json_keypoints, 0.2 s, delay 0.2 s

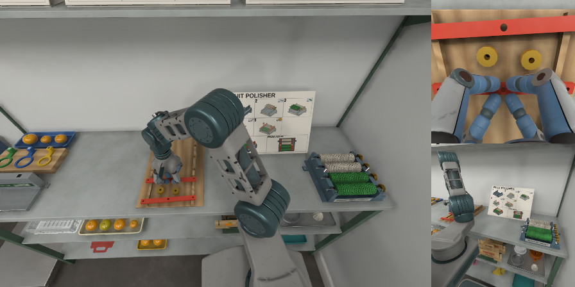R 462 326 43, 0 0 -100, 73 69 0, 17, tips 0 -19 155, 19 0 155, 0 17 155, -18 0 155. Base. Camera 20 159 720, 68 -4 -73, -5 -100 0
{"arm": {"points": [462.1, 326.2, 162.6, 448.2, 313.4, 42.6, 475.3, 339.1, 42.6], "thumb": [0.0, -19.1, 154.8], "index": [19.4, 0.0, 154.9], "middle": [0.0, 17.3, 154.7], "ring": [-17.6, 0.0, 154.7]}, "base": [0.0, 0.0, 0.000]}

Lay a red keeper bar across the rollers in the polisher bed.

{"arm": {"points": [461.3, 297.9, 223.2, 452.5, 290.7, 103.2, 469.8, 305.5, 103.2], "thumb": [0.0, 0.9, 143.8], "index": [-10.7, 0.0, 135.2], "middle": [0.0, -12.7, 134.9], "ring": [12.4, 0.0, 134.7]}}
